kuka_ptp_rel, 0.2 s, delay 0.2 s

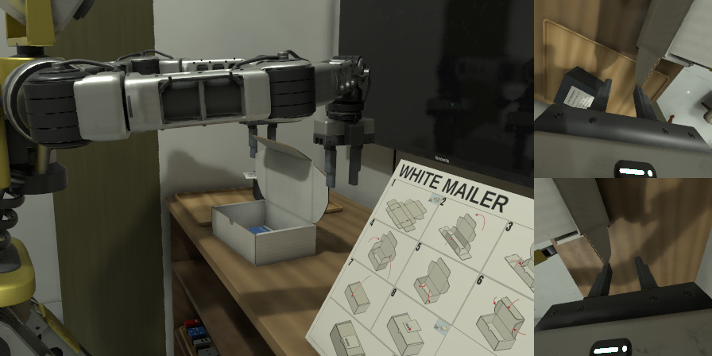R joints 94 21 -90 59 93 -94 -46, 571 -146 174, 0 0 -100, 100 -9 0, 41. L joints 95 25 -92 58 93 -93 -55, 580 193 174, 0 1 -100, -100 -5 0, 39. Torso joints 350. Base. Camera -70 -965 414, 49 85 -22, 87 -50 1

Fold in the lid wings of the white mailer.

R: PTP_REL {A1 -0.22, A2 1.43, A3 0.17, A4 3.56, A5 -0.07, A6 0.10, A7 2.13}
R: GRIP(41.1)
L: PTP_REL {A1 -0.18, A2 1.47, A3 0.17, A4 3.63, A5 -0.09, A6 0.11, A7 2.17}
L: GRIP(39.0)
